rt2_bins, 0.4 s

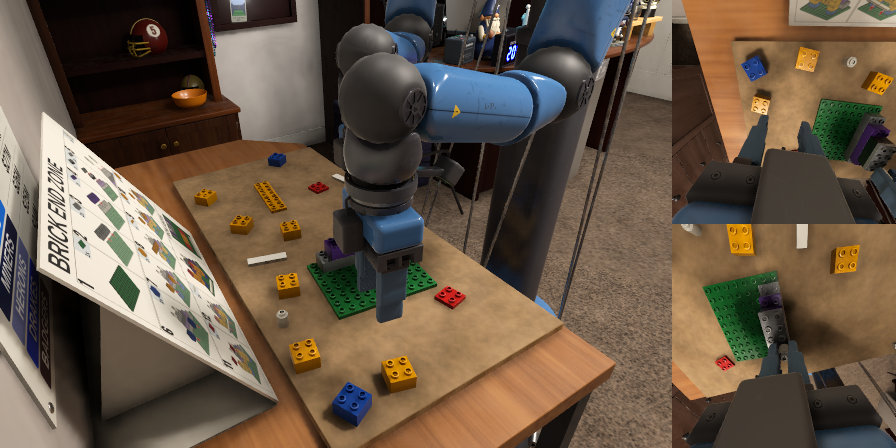R 448 119 103, 0 0 -100, -13 -99 0, 14. L 554 300 110, 0 0 -100, -19 -98 0, 44. Base. Camera 776 605 446, -41 -74 -54, -86 51 -4

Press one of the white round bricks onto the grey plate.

0 128 128 122 128 128 128 254 128 128 128 128 128 128 136 128 128 128
